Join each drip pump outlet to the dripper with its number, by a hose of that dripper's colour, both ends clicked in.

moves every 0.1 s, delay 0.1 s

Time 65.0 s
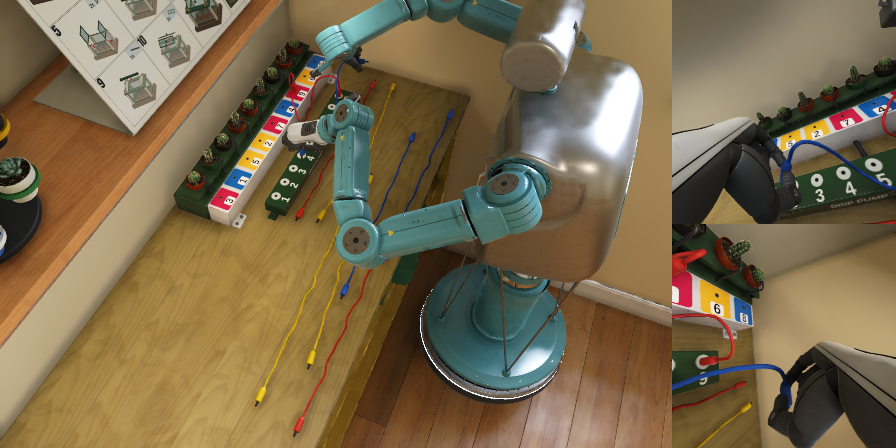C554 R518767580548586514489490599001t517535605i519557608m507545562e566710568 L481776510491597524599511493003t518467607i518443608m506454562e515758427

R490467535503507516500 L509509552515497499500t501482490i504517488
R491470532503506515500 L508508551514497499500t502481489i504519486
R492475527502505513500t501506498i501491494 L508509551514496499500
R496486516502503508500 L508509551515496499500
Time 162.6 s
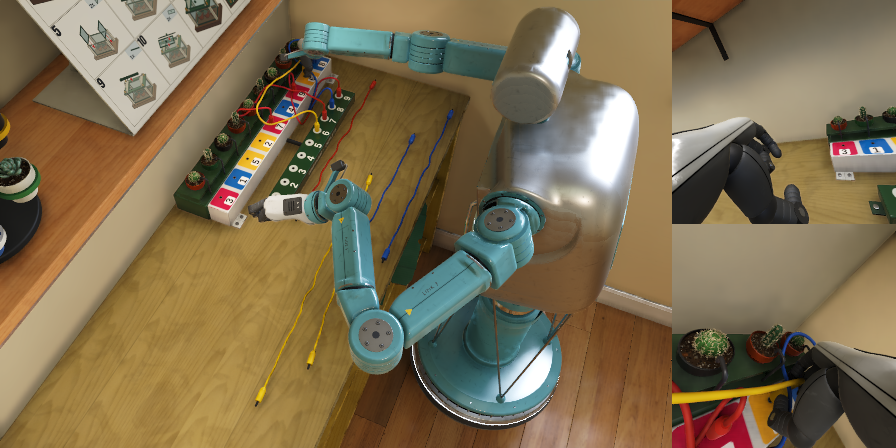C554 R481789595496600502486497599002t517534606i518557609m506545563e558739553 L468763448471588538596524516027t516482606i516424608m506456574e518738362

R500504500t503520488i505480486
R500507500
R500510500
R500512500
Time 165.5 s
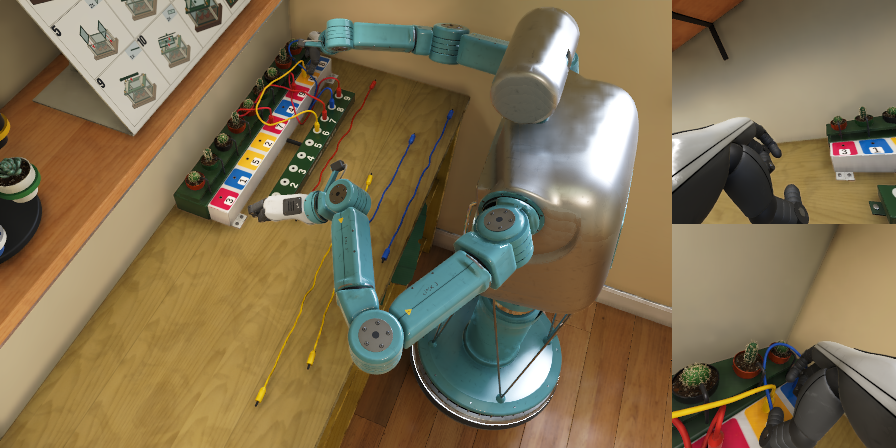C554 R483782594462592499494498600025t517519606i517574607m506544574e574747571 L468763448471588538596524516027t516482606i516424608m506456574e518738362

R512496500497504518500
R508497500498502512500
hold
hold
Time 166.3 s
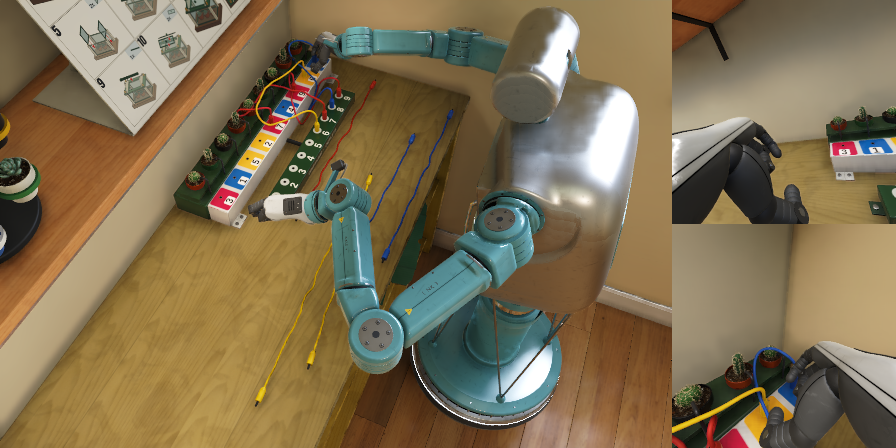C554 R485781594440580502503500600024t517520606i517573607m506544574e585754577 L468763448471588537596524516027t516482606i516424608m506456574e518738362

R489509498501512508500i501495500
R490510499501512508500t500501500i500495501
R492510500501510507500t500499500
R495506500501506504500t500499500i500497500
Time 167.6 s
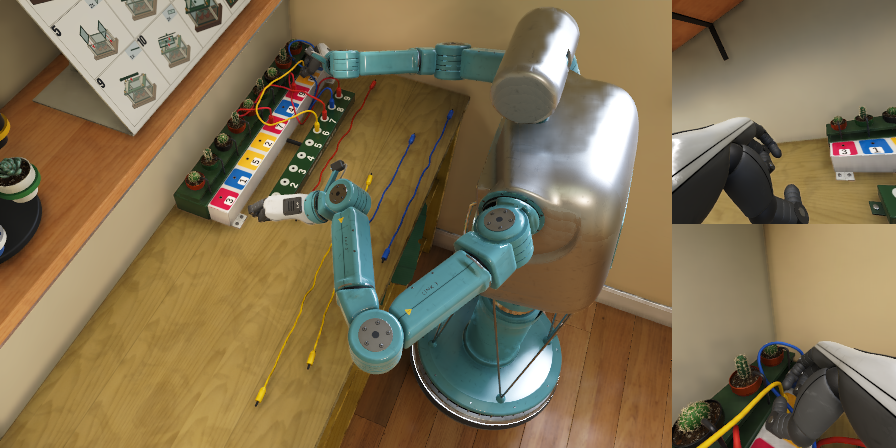C554 R479786594431571517524500597004t517532606i518560608m506543574e578759569 L468763448471588537596524516027t516482606i516424608m506456574e518738362

Rt500503500i501495500
Rt500503500
Rt500504499i500499499
Rt500504499i500500499
Rt500500499i500498499
Rt501504497i501493496m500500498
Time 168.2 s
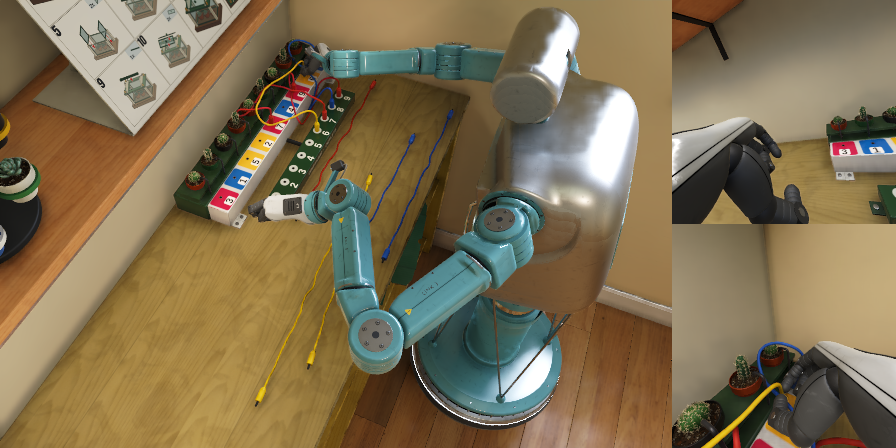C554 R479786595431571517524500597000t518535607i519555608m506543574e578759569 L468763448471588537596524516027t516482606i516424608m506456574e518738362

Rt500500499i500497499m500500499
Ri500497499
Rt501508496i502493496m500500499
R500503499t502516492i503486491m500500497e500498502
R500505499t502521487i504482486
R500506499m500500497
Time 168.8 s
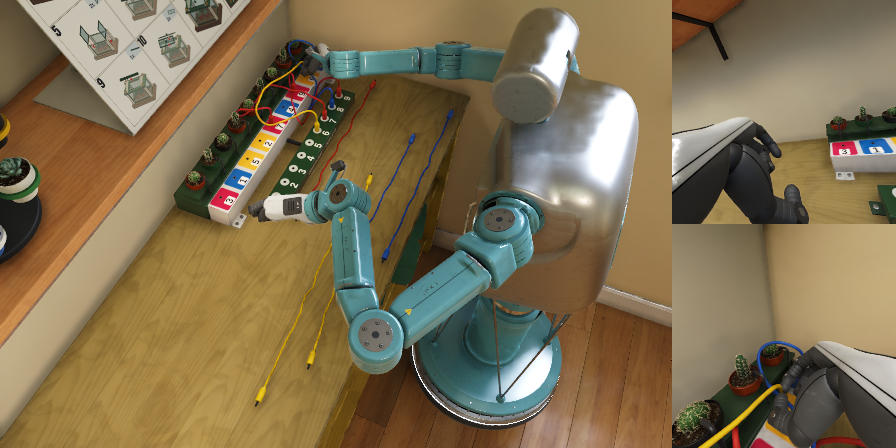C554 R479786594431571517524500597000t518536606i520553608m506544572e578758569 L468763448471588537596524516027t516482606i516424608m506456574e518738362

R500507500t502519489i503483488m500500497
R500509500t502516491i503485490m500500497
R500510500t502514493i503487492m500500497
R500512500t502514492m500500497
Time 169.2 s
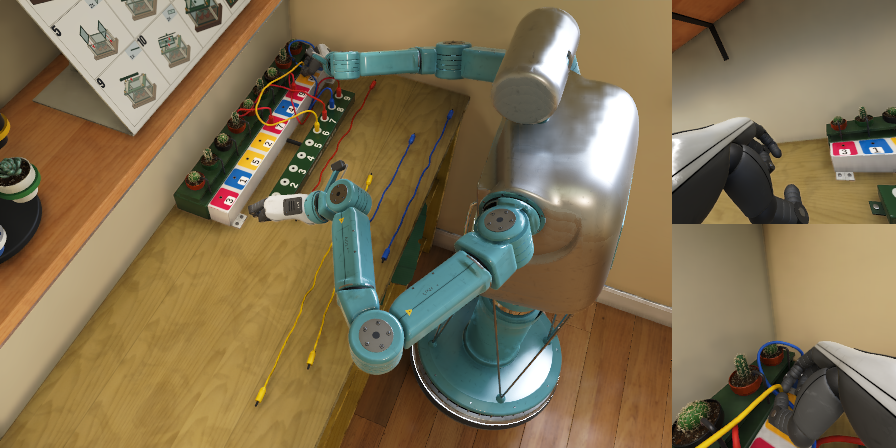C554 R479786594431570517524500597000t518537606i519553608m506544568e578758569 L468763448471588538596524516027t516482606i516424608m506456574e518738362

R500512500499500499500t502515492i503486491
R500511499m500501498
R500509499t502516491i503485490
Rt502517491
Rt502517490m500500499
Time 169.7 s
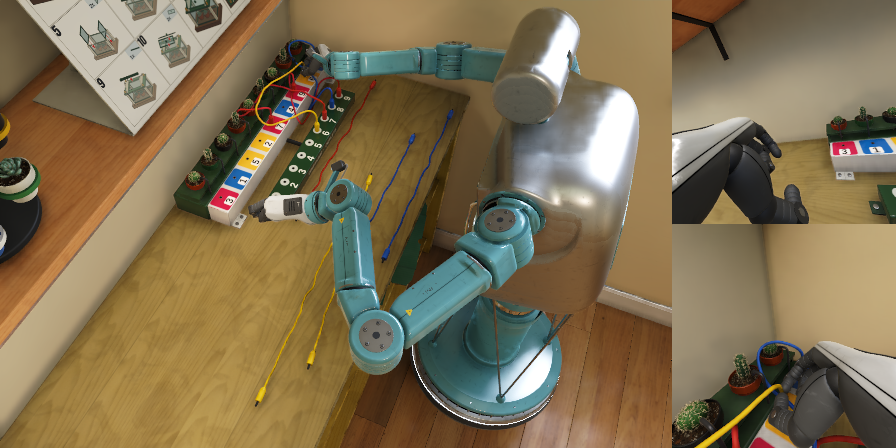C554 R479786594431570517524500597000t518537606i519553607m506545565e578759569 L468763448471588538596524516027t516482606i516424608m506456574e518738362

R499508500t502518490i503484489
Rt502518489
hold
R499505499t501510496i501492494m500500502
R499502499t499495500i499509499m500500506
Rt498483501i497521500m500499508
R501500500t497481501i497523500m500500505
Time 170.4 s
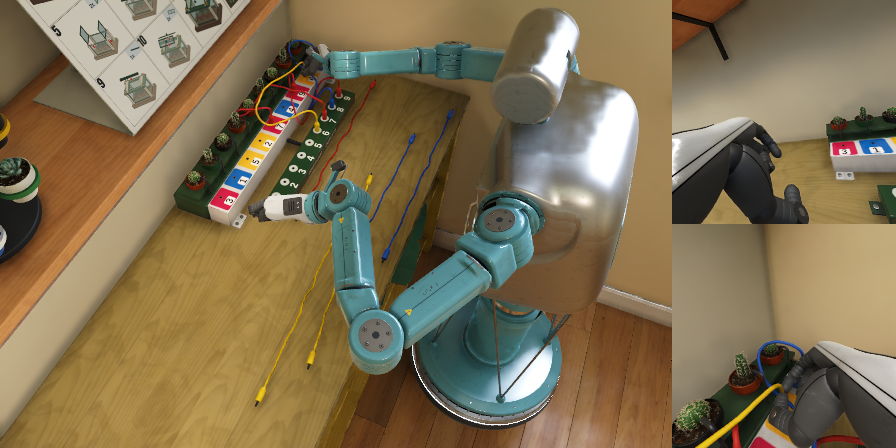C554 R479786594431571517524500597000t518536606i519555607m506544566e578758569 L468763448471588537596524516027t516482606i516424608m506456574e518738362

R505494499t498484501m500501503
R511486498t500493500i499506500m500500503
R515478497t501498500
R517472496i500499500
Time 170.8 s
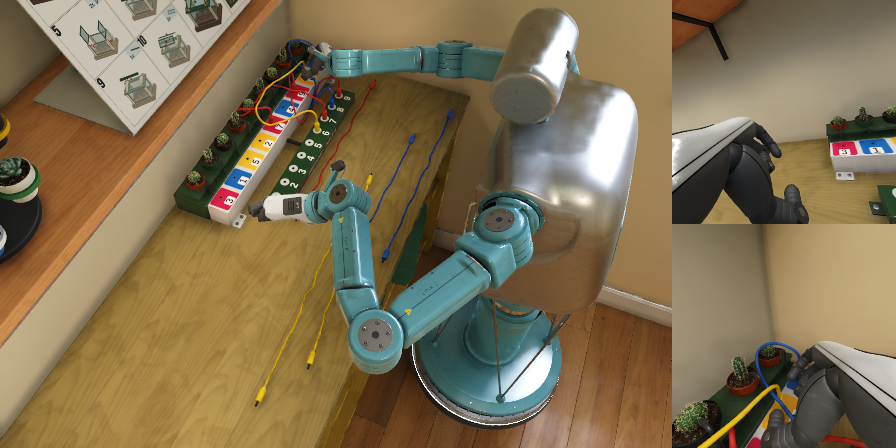C554 R481784594431571517524500597028t515517607i516577607m506544572e580758571 L468763448471588538596524516027t516482606i516424608m506456574e518738362

R515468496i500499500e508489512
R513468497e505487510
R508480498
hold
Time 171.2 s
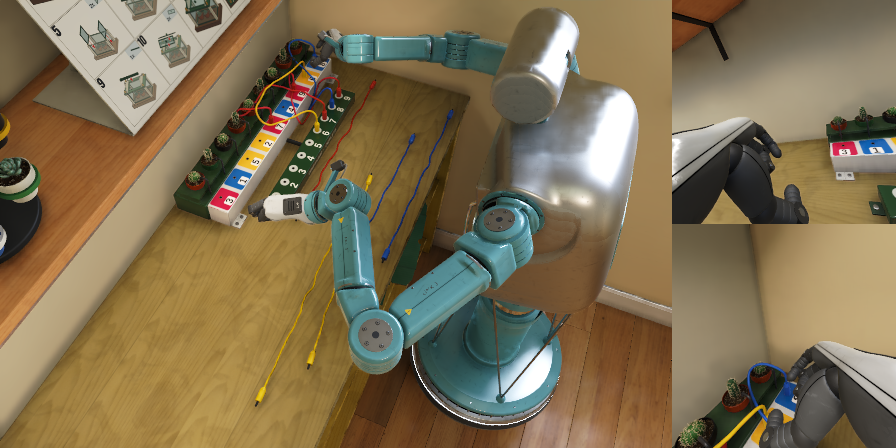C554 R488771592431571517524500597028t516517607i516576607m506544574e583754576 L468763448471588538596524516027t516482606i516424608m506456574e518738362

hold
hold
R499500495503496495500 L497502497493501499500t500498500i500503500
R499500490507491489500 L493504494485503498500t501492500i501508500
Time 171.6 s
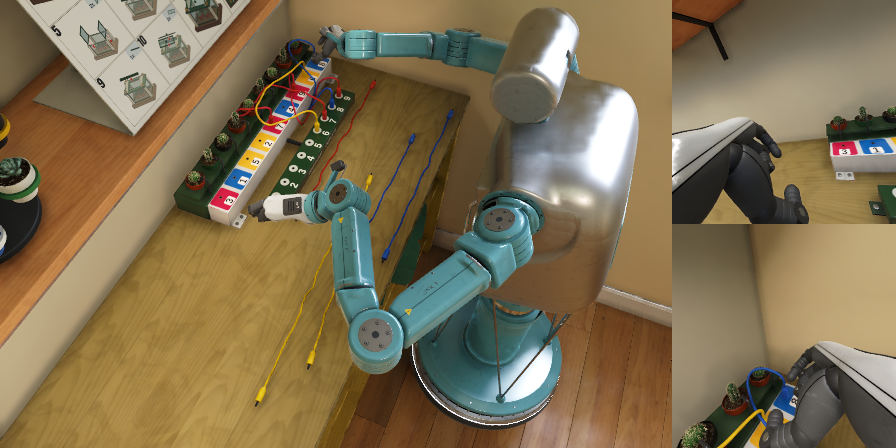C554 R488769592431571517524500597028t516517607i516576607m506544574e584754576 L468763448471588537596524516027t516482606i516424608m506456574e518738362

R498501488508489487500 L491505493482504497500t500495500i500502499
R498501488508489487500 L491504493482503497500t500492498i501507497m500500498
R499501488508489487500 L491504493482503497500t500499500i500504500m500501500
R498501488508489487500 L491505493482503497500
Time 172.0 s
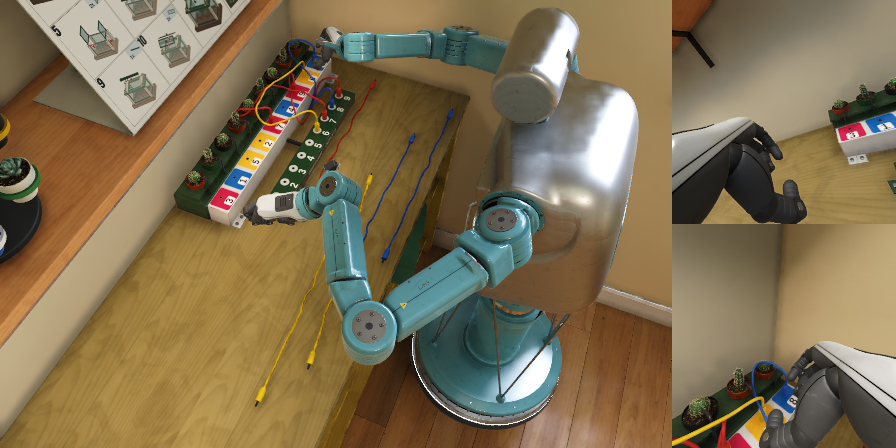C554 R488770587443580516508487599028t516517607i516576607m506544574e582752576 L465765445476596516597523506018t516476606i517429607m506456574e515737367

R498501488508490487500 L491505493482503498500t501500501i500502502m500500501
R498501488508490487500 L492505493482503498500t501498500
R499501488508489487500 L492505494482503497500t500498500i500501500
R499501487507489488500e494491499 L491505494482503497500t500492497i501509496m500500498
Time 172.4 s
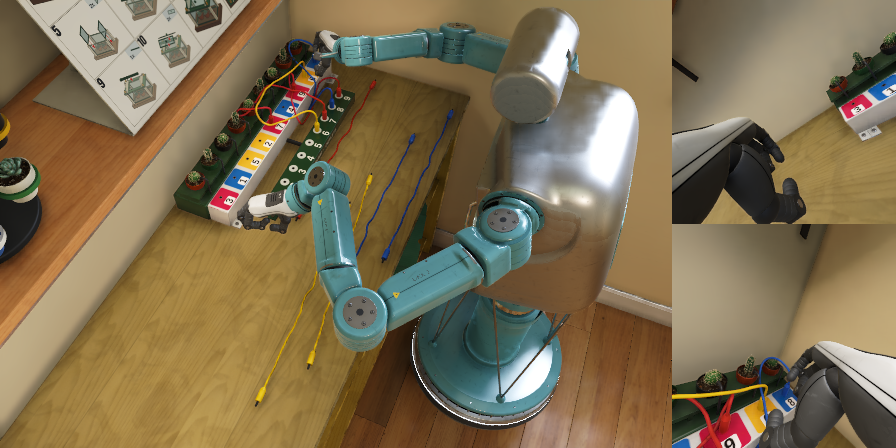C554 R488770582457588518489475596028t516517607i516576607m506544574e579749575 L461768441479597491598520496014t517474606i517434608m506457574e511736372

R498501487507489488500 L491505494482504498500t500499500i500501500m500500501
R498501488508489487500 L491505493482504498500t500497499i500503499m500500499e493493514
R498501488508490487500 L492505493482503497500t500502502i499496502m500500501
R498500488508490487500 L492505493482503497500t500501501
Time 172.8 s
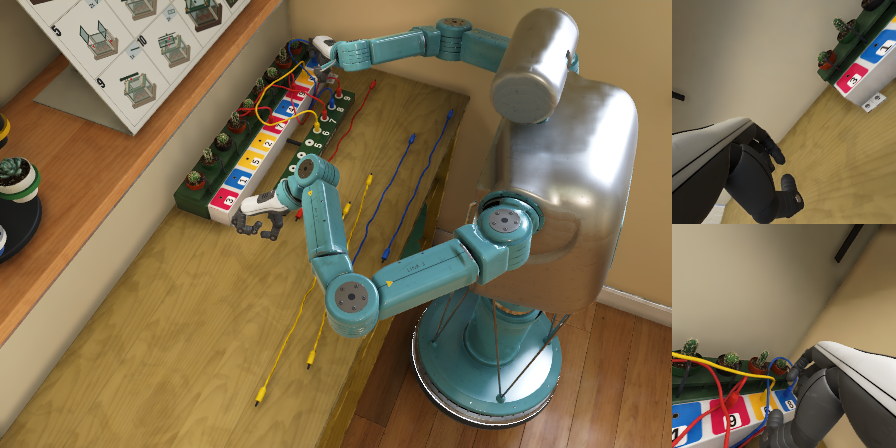C554 R488771577471593522468469589028t516517607i516576607m506544574e576745574 L457770437482592466598514486009t517471605i518437607m506457574e508734378

R498502487508489487500 L491505494482503498500
R498501488508489487500 L491506494483503498500
R498501488507490487500 L492505493483503497500
R498501487507490487500 L492505494483503497500
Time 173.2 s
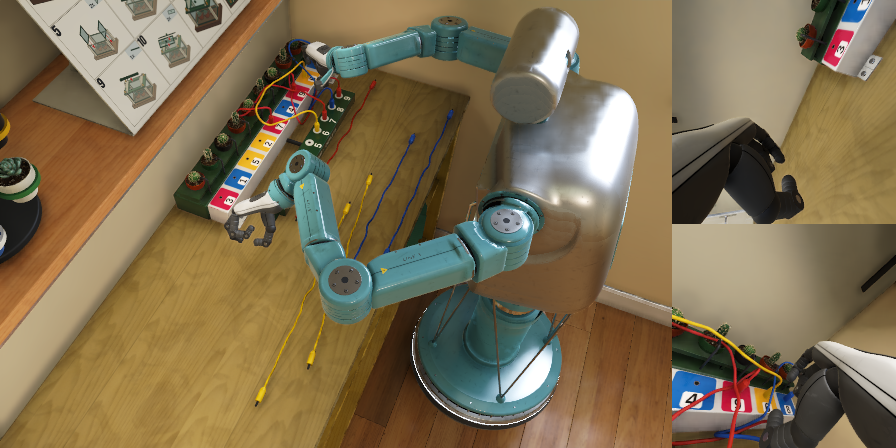C554 R487772572485594530448467579028t516517607i516576607m506544574e573743571 L454772433483581443598506479011t517471606i517435608m506457574e505733385

R498501487508489488500 L495503496489502499500
R498501487508489488500
R498500487508489487500
R498501487508489487500
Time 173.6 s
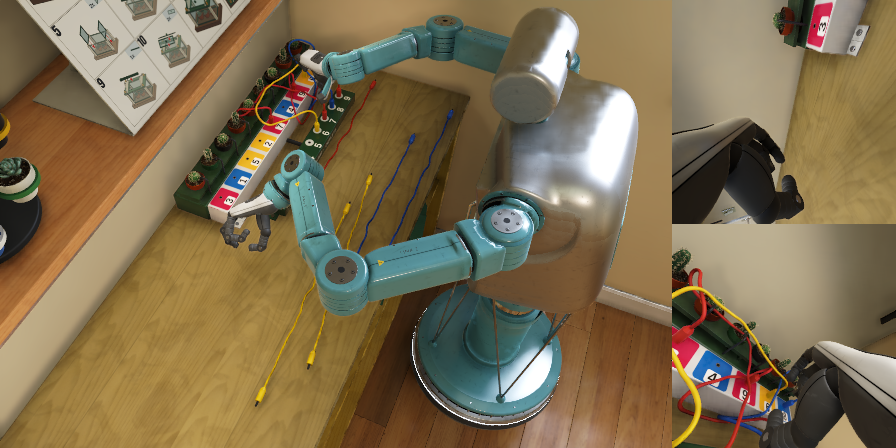C554 R487772567498592540431470565028t516517607i516576607m506544574e569740568 L452772431483571431597500475011t517471606i517435608m506457574e504733388

R498502488508490487500
R498501488507490487500e492491491
R498501487507489487500e493491492
R498501487508489488500e492493491
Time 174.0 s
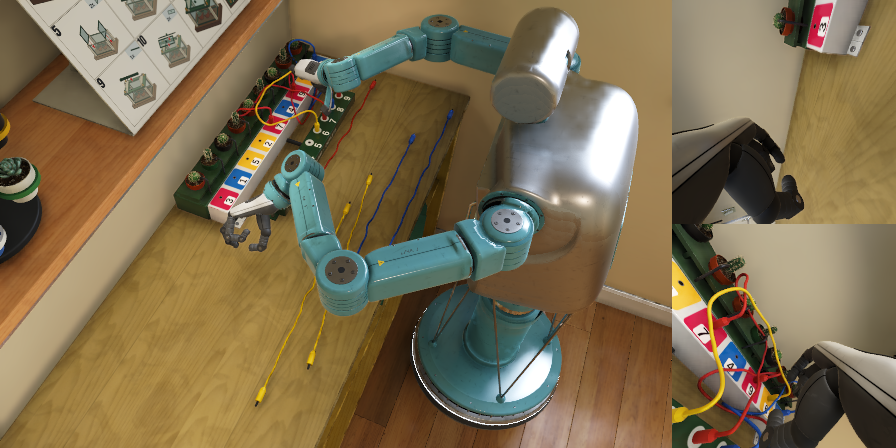C554 R486772562509586550416479550028t516517607i516576607m506544574e565737564 L452772431483571432597500475011t517471606i517435608m506457574e504733388

R499502487508490488500
R498501487508490487500
R498501488508489487500
R498502488507490488500
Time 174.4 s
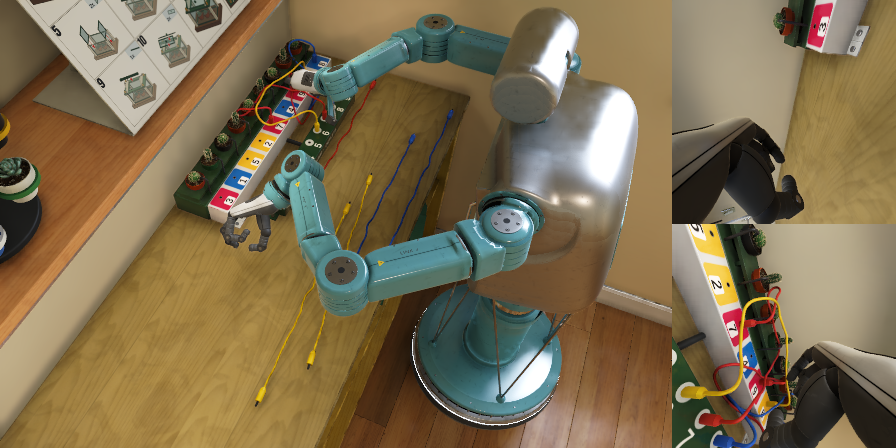C554 R486772557515577562406491534028t516517607i516576607m506544574e562735560 L452772431483571432597500475011t517471606i517435608m506457574e504733388

R499501492504494493500
hold
hold
R500500501500500500500
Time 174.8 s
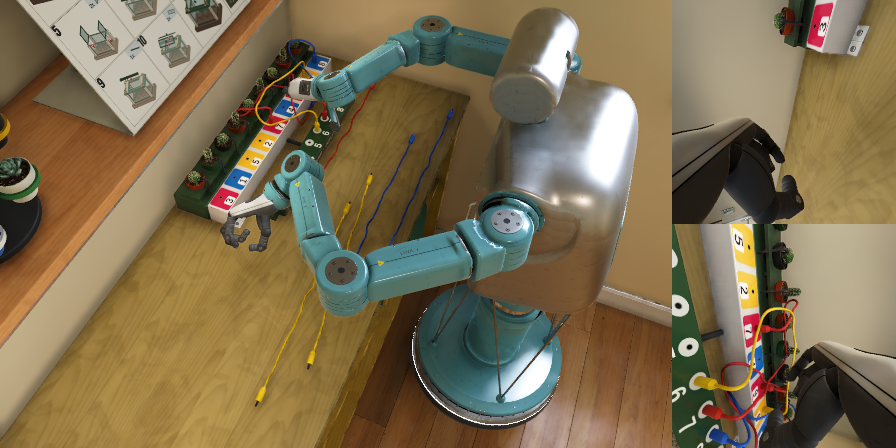C554 R485772553517571569403500524028t516517607i516576607m506544574e560734557 L452772431483571432597500475011t517471606i517435608m506457574e504733388

hold
hold
B494503500
B483509500
B472515499
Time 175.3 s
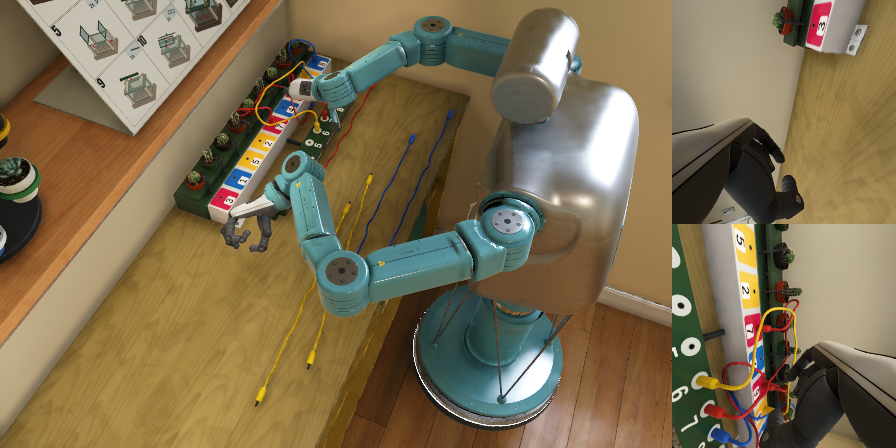C554 R486773553518571568403500524028t516517607i516576607m506544574e561734556 L453773430483571432597500475011t517471606i517435608m506457574e505733387

B462521499
B455525499
B450528499
B447529498
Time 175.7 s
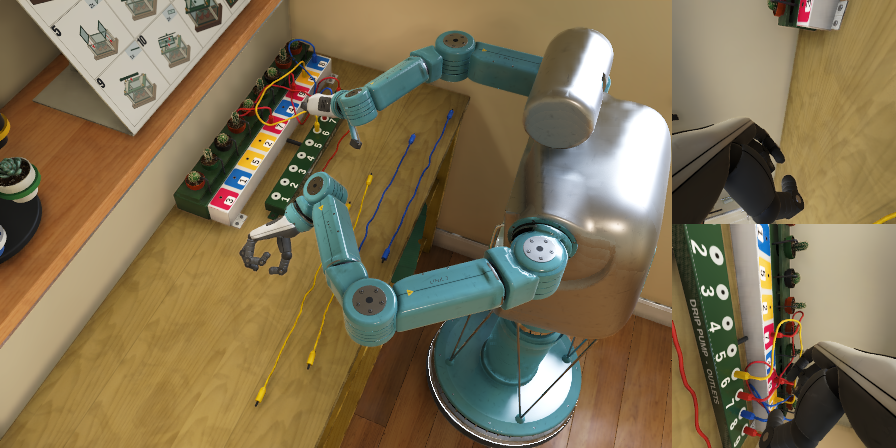C554 R499773537518571568403500525028t516517607i516576607m506544574e572734542 L465772414483571432597500475011t517471606i517435608m506457574e516733373

B447528498
B450527499
B456524499
B464519499
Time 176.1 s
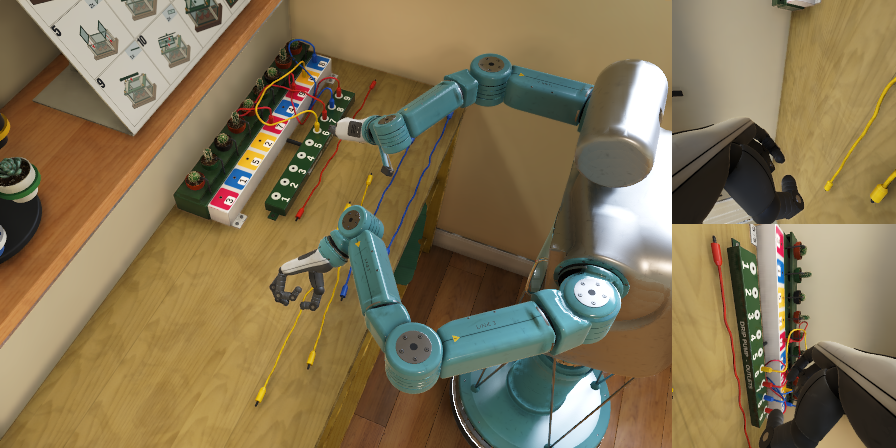C554 R516772516518571569403500525028t516517607i516576607m506544574e589734521 L482772394482571432597500475011t517471606i517435608m506457574e532733353

B474514499
B485509500
hold
hold
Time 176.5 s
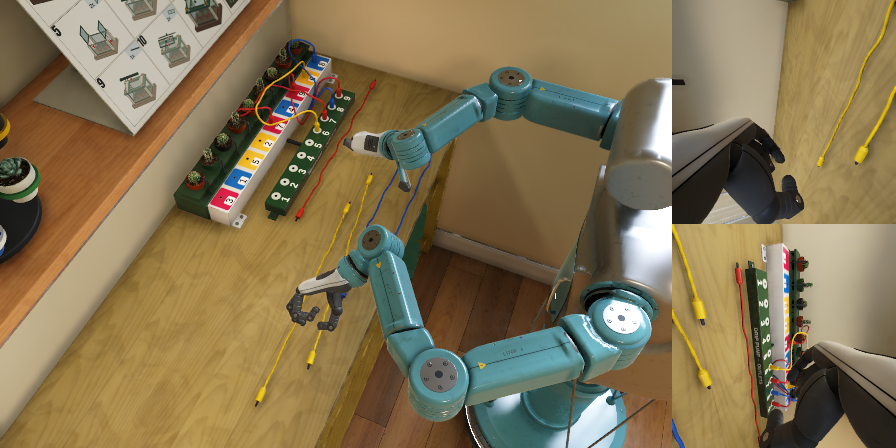C554 R524772507518571569403500525028t516517607i516576607m506544574e598734510 L489772384482571432597500475011t517471606i517435608m506457574e541733342

hold
hold
hold
hold
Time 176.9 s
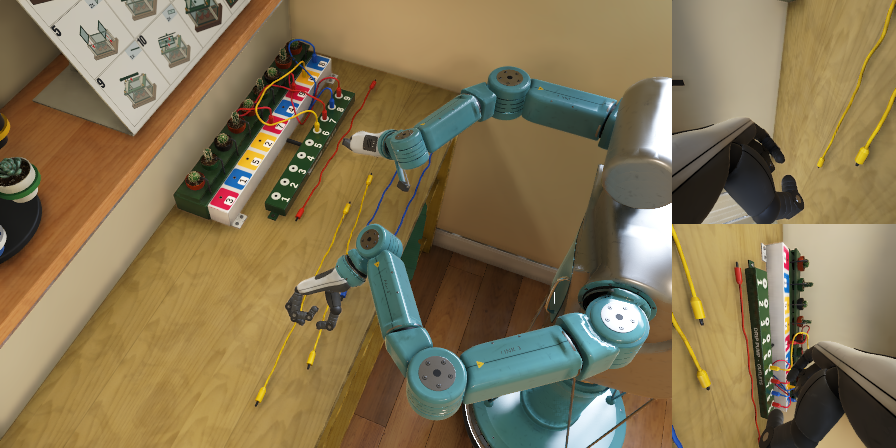C554 R523772508518571568403500525028t516517607i516576607m506544574e597734510 L488772385482571432597500475011t517471606i517435608m506457574e540733342

hold
R501517500t500504499i500496500 L500517499
R501534500500501500500t501510500i501491501 L500534498500501500500
R501545500t500503500i500498500 L499545498500502500500
R501546500t501508498i501493497m500500498 L499546498
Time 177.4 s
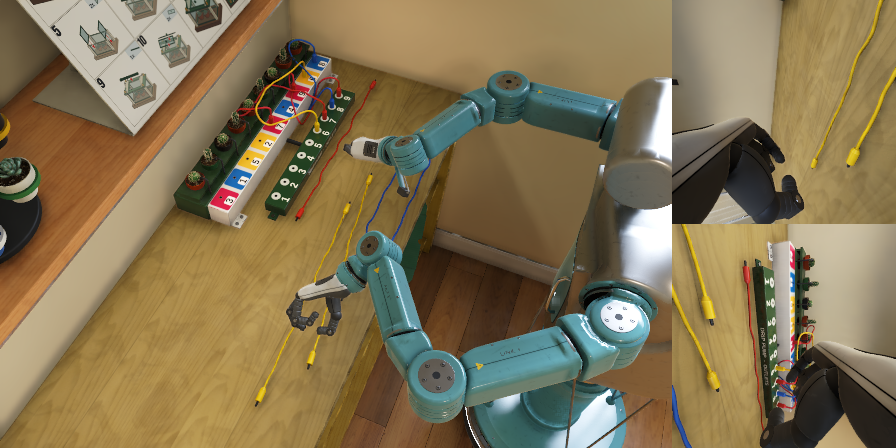C554 R523780508518571568403500526022t516521606i517573608m506544574e598738510 L488780385482571432597500474011t517471606i517435608m506457574e541736342

R501542500500501500500t500499500i500496500m499500500 L500541499500501500500e502516502
R500533501t501500500e500514493 L500533499500502500500e502511503
R500519500t500501501m500500501 L500519500
Rt500503500i500499500
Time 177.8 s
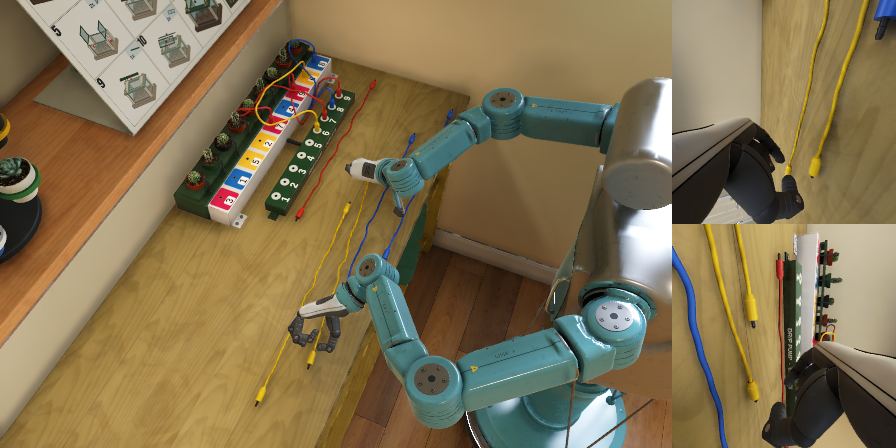C554 R524797508520570568404500527016t517524606i517567608m506543574e598746507 L488797384480571432596500472011t517471606i517435608m506457574e542744342

R501501500t500502500i501497499 L500500500500500500500
Rt501508497i502490496m500500498 L500500500
R500502501t500502500i500499500m500500501 L500502500
R501511502500499500500i499502501m500500501 L500511498
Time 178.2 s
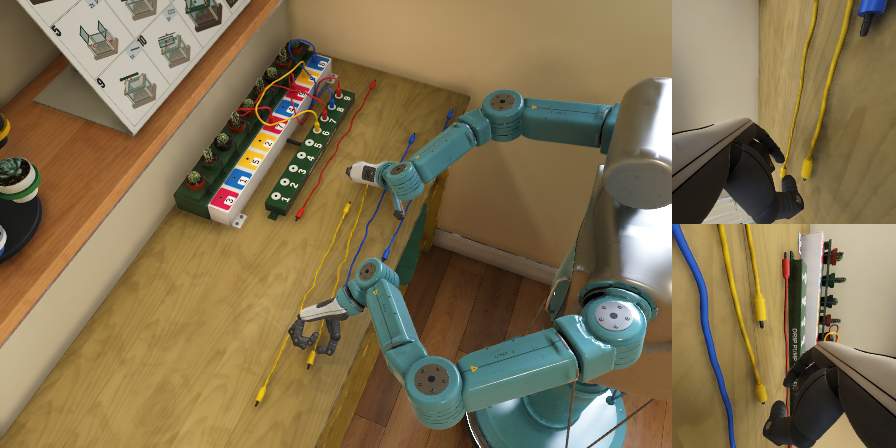C554 R524799508519571568404500527011t517528606i518563607m506544574e598747506 L488799384480571432596500472011t517471606i517435608m506457574e542744342

R501520503i499505502 L499520496
R500522503 L499522497
R500517501t500499500 L500517499
R500509500 L500509500
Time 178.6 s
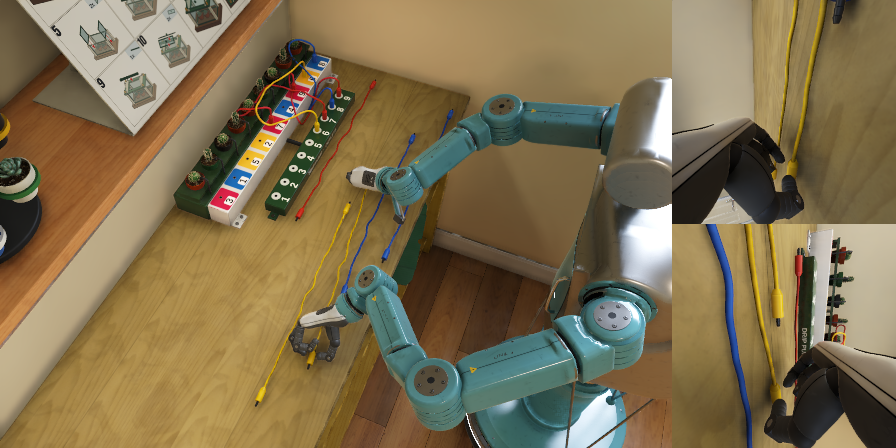C554 R524806509519571568404500527011t517529606i518565608m506543574e599751506 L488805383480571432596500472011t517471606i517435608m506457574e543747343

hold
hold
Rt501504500i501495500 Lt501495500i501505500
hold
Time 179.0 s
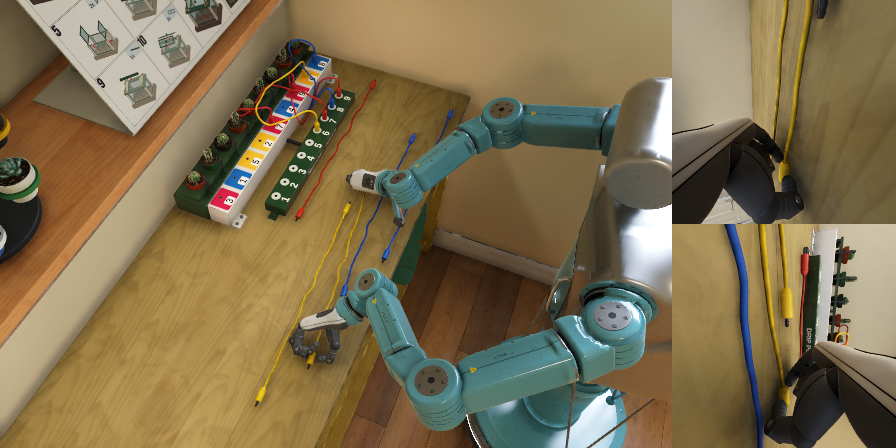C554 R524807509518571568404500526011t517528606i518565607m506543574e599752505 L488807383480571432596500472011t517471606i517435608m506457574e543748343

hold
Rt500503500i500495500 Li500505500
L501503500i500505500
Ri500496500 Lt500499500i500505500
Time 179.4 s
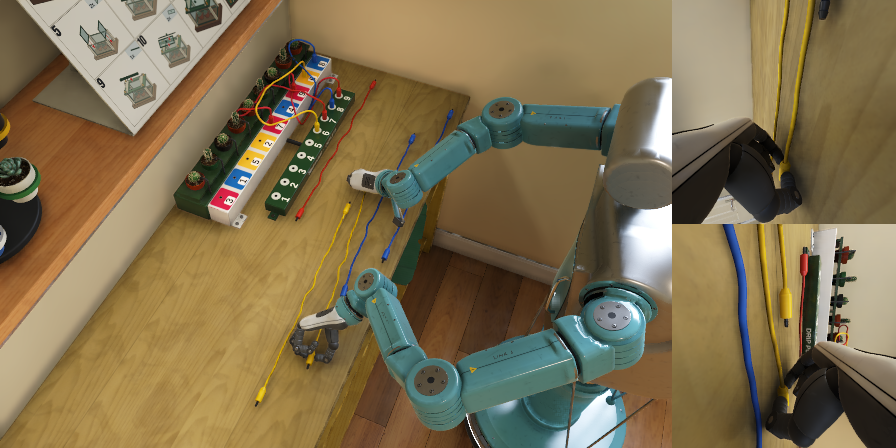C554 R524807509518571568404499526004t517533606i518561607m506543574e599752505 L487807383480571432596501472004t517467606i518439608m506457574e543748343

Rt500502500i500495500 Lt500498500i501505500
Rt500497500i500498500 Lt501499499i501503498
Rt501505497i501494497m500500498 Lt501491495i502510494m500500498
Rt502513493i503488492m500500497 Lt502484490i503516489m500500497
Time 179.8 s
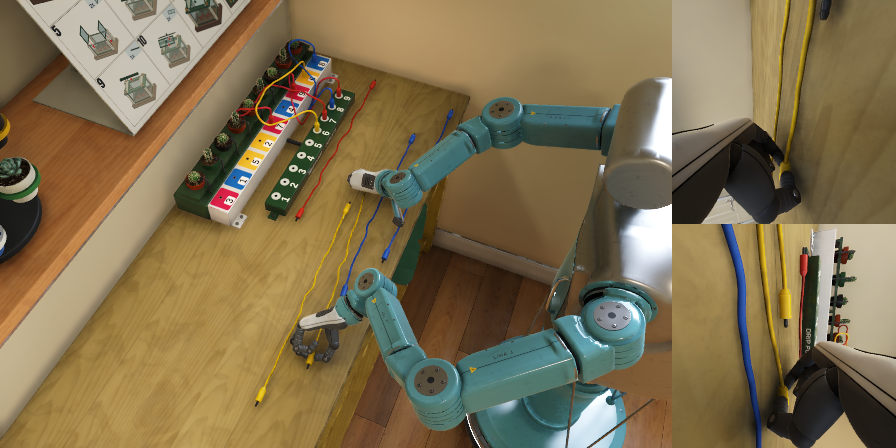C554 R524807509518571568404499526004t517532606i518559608m506543574e599751505 L487807383480571432596501472002t517466606i518441608m506457574e543748343

Rt503520489i504483489m500500497 Lt503482490i504517489m500500497
Rt503518490m500500497 Lt503481489i504519488m500500497
Rt503519490i502482489m500500497 Lm500500497
R501503500t503519489m500500497 Lm500500497
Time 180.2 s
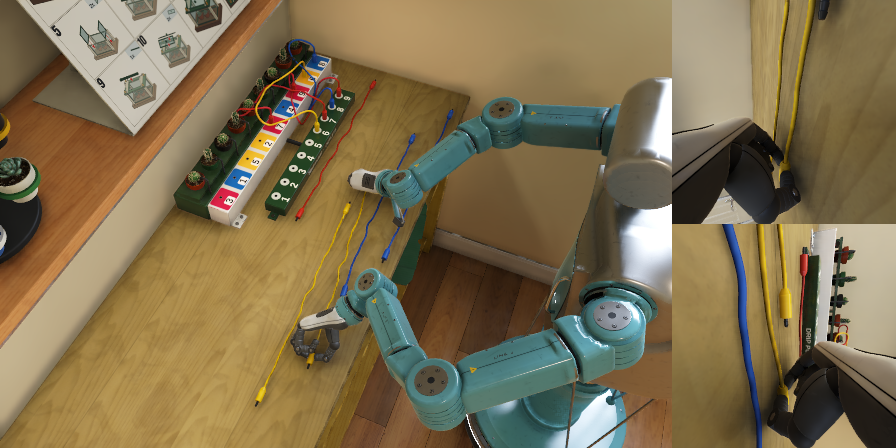C554 R524807509518571568404499526002t517534606i518559607m506544571e599752505 L487807383480571432596501472001t517465606i518441607m506457570e543748343

Rm500500497 Li504519488m500500497
Rm500500497
Lm500500497
Rm500500497
R501500500 L501500501
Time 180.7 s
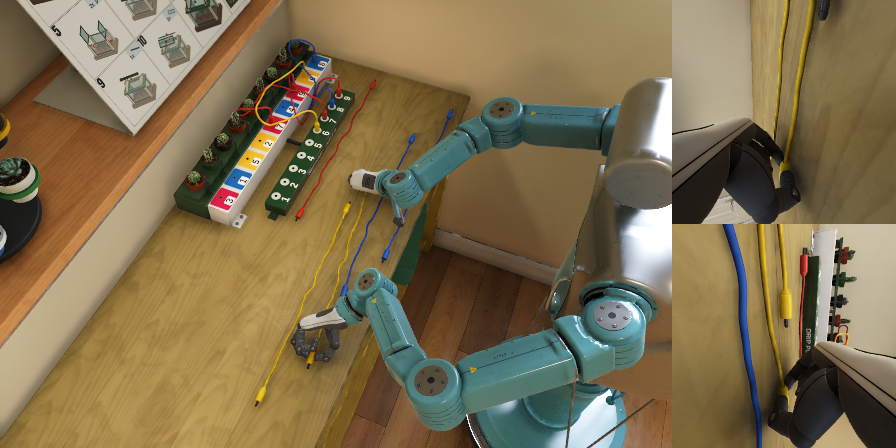C554 R524807509518571568404500526001t517535606i518559608m506544566e599751505 L487807383480571433596501472001t518465606i519441608m507457566e543748343

R500496498 L501493502m500499498
R499488497m500501498 L501484503501500500500
R499479496t502516490i504485490 L501475503504498502500t502484491i503515490m500499498
R499475497499502503500t501512493i502488493m500501498 L502473503507495503500t501488493i502512493m500499498
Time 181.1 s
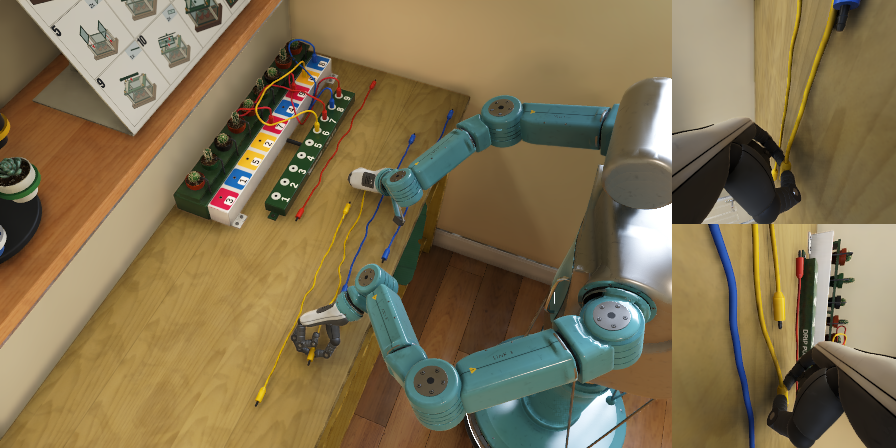C554 R524804508519571568404500526002t518534606i518558608m506544564e599751505 L488802384480572433596501472002t518466606i519442608m507456564e543747343

R499473497496505507500t501508495i502491495m500501498e499486507 L502474503511493504500t501491495i502509495e499489492
R499471496494508509500m500501499 L501475501514492505500i502509495e501490489
R498471495494508510500 L502476498515491505500e503492487
R496472495494508510500 L503477496515491505500e504493486
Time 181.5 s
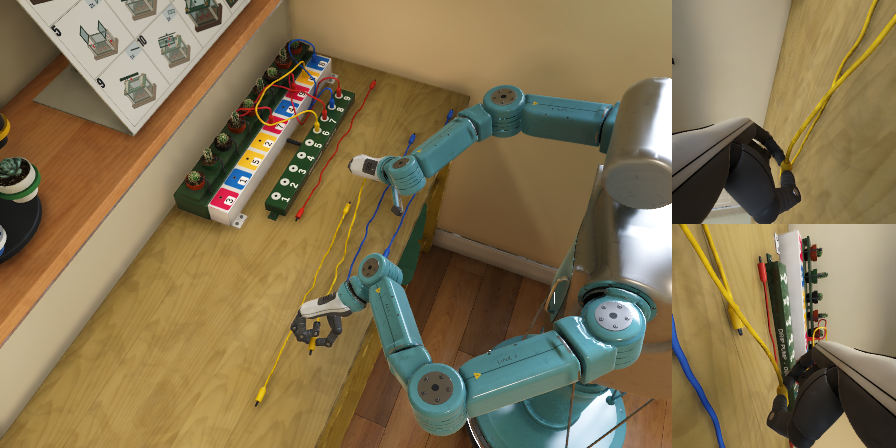C554 R523792506516576562406492534003t518534606i519558608m506545562e598745508 L489792385481581445598511483002t518466606i519442608m507455562e543743339

R494474495494509510500 L503478493515491505500
R493476493494509510500 L504478491515491505500
R491478490494508511500 L505478490515491505500
R490479487494508511500 L506478491515491505500
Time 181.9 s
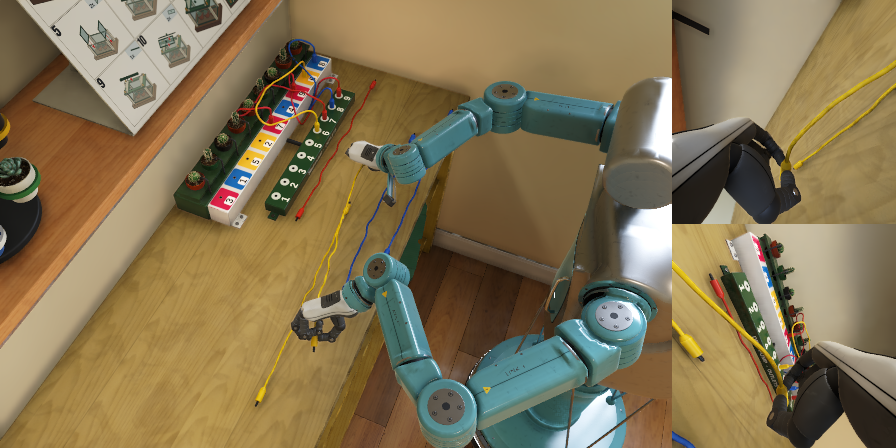C554 R520781503511584553414481547003t518534606i519558608m506546562e597741507 L490782383481591462598520500002t518466606i519442608m507455562e545740332

R488480485494508510500 L507479492514491505500
R487480483495508510500 L509480493514491505500
R487481483495508511500 L509480493515491505500
R488481482494508511500 L509479493515491506500
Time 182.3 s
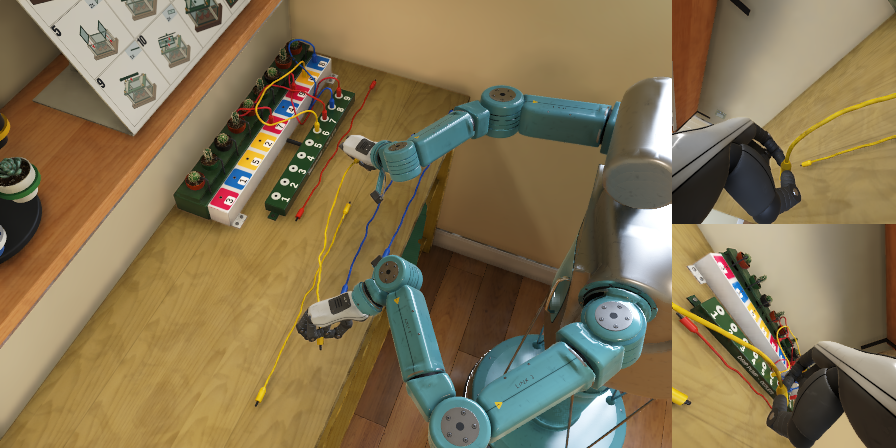C554 R515772496503589545424473559003t518534606i519558608m506546562e594739501 L493773380478596481595525519002t518466606i519442608m507455562e548738324

R488481483494508510500 L509480493514491505500
R491486487496506508500 L507485494511493504500
R496493493498503504500 L503493497
R499499499
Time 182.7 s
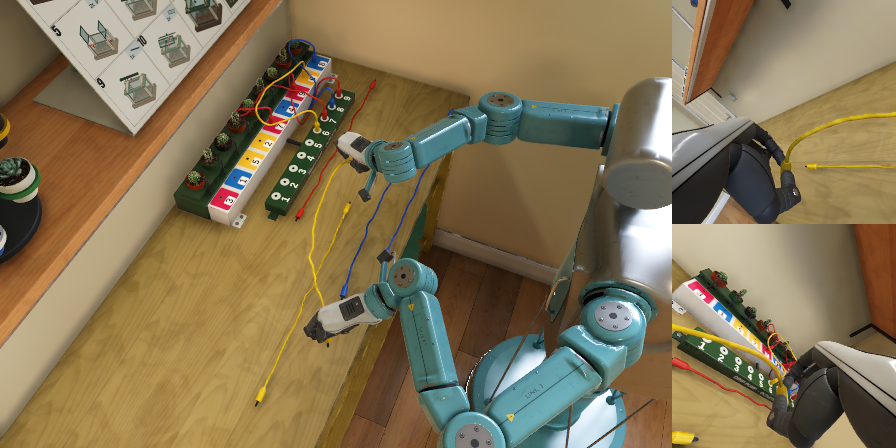C554 R510766489495592539434468568003t518534606i519558608m506546562e590736494 L496766378473596496590527534002t518466606i519442608m507455562e552737319

hold
L500500501500500500500
hold
hold
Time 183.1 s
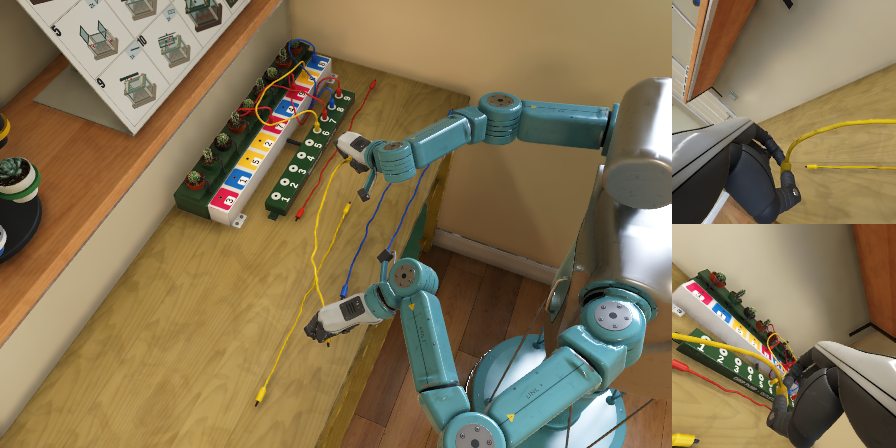C554 R510766489495592538435468569003t518534606i519558608m506546562e590736493 L496765378473596496590527534002t518466606i519442608m507455562e552737318

hold
hold
hold
B504502497
B512507489
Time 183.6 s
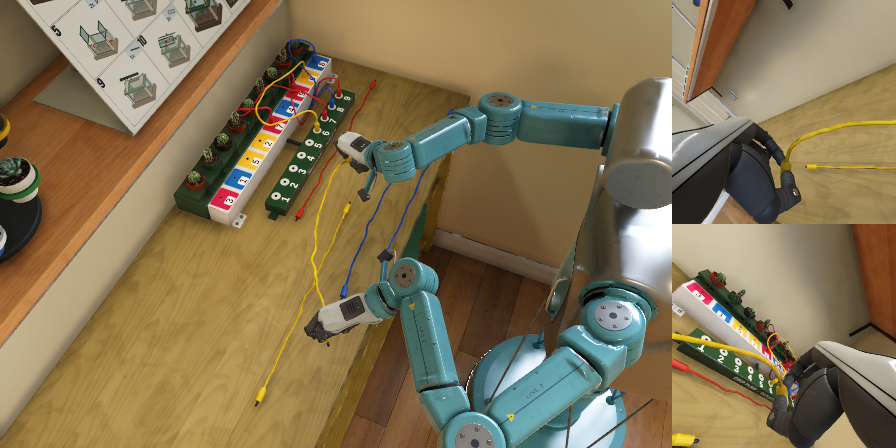C554 R510766489495592538435468569003t518534606i519558608m506546562e590736493 L496765378473596496590527534002t518466606i519442608m507455562e552737318

B524513479
B535519470
B543524463
B549527457
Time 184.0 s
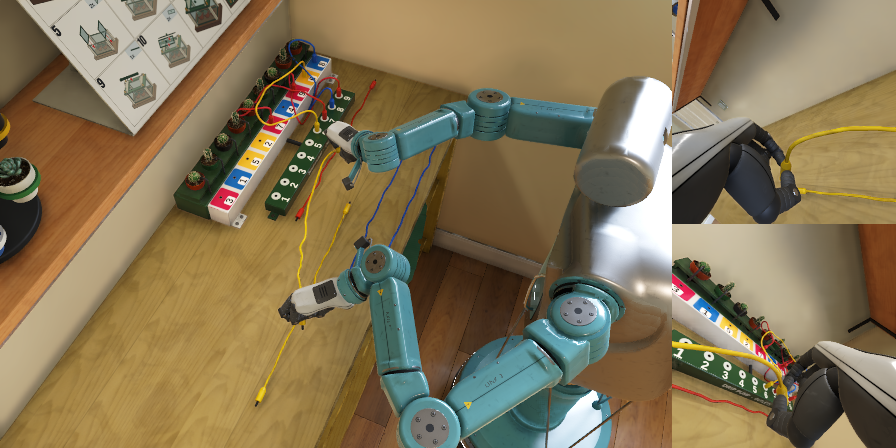C554 R503766499498592539440468573003t518534606i519558608m506546562e584736496 L481765389473596498592527527002t518466606i519442608m507455562e535737324

B553528454
B553528454
B550526457
B545524461
